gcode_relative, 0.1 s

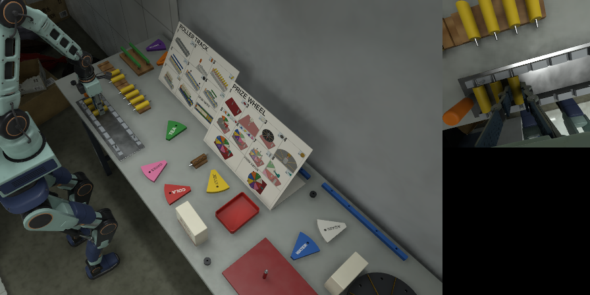R 357 121 42, 0 0 -100, -1 -100 0, 23. Base. Camera 98 -1052 1223, 38 46 -80, 78 -62 1

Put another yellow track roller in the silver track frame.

G91 G1 X0.0 Y0.0 Z0.0 A0.0 B0.0 C0.0 S38.4
